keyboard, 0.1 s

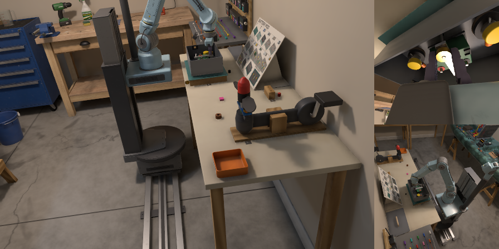R 76 586 1747, 0 100 0, -18 0 -98, 24. Base. Camera 1539, -6 52 85, 99 11 0

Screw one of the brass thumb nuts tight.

> d3 s1 e12 x24
